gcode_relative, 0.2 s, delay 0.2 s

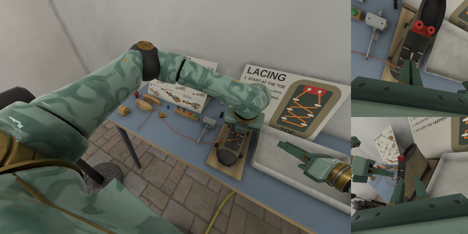R 530 -141 192, 57 73 -37, 63 -69 -37, 24. L 542 7 167, 37 -8 -92, 12 -98 13, 3. Base. Camera 135 43 573, 58 37 -72, 54 -84 0

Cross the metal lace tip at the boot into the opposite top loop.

T2 G91 G1 X-0.7 Y0.3 Z-0.7 A-0.2 B2.0 C0.2 S0.0
